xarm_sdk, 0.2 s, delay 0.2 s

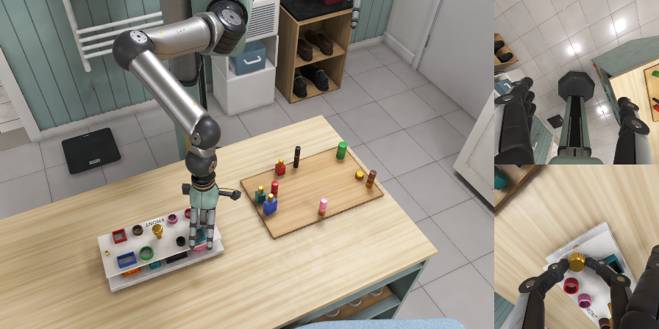R 79 -711 87, 0 1 -100, 0 -100 -1, 23, tips 0 -20 146, 23 105 127, 0 20 149, -23 104 128. L 484 29 315, 0 0 -100, 0 -100 0, 126, tips 0 76 145, 23 -74 147, 0 -74 147, -23 -74 147. Base. Camera 256 -1425 1122, -6 66 -75, 100 10 0
right.set_servo_cartesian([78.8, -711.3, 86.6, -179.6, 0.1, 0.1])
right.set_gripper_position(152)
right.move_thumb(0.0, -20.0, 146.4)
right.move_index(23.0, 104.8, 127.1)
right.move_middle(0.0, 20.2, 148.6)
right.move_ring(-23.0, 103.9, 127.8)
left.set_servo_cartesian([483.9, 29.0, 315.3, -179.9, 0.1, 0.0])
left.set_gripper_position(850)
left.move_thumb(0.0, 75.7, 144.9)
left.move_index(23.0, -74.1, 146.5)
left.move_middle(0.0, -74.1, 146.5)
left.move_ring(-23.0, -74.1, 146.5)
base.move(0.0, 0.0, 0.0)

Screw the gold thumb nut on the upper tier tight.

right.set_servo_cartesian([80.9, -712.9, 87.7, -179.9, -0.1, 39.8])
right.set_gripper_position(198)
right.move_thumb(0.0, -23.9, 145.4)
right.move_index(23.0, 104.9, 127.0)
right.move_middle(0.0, 25.6, 148.0)
right.move_ring(-23.0, 104.0, 127.8)
left.set_servo_cartesian([484.4, 29.0, 315.2, -179.8, 0.1, 0.0])
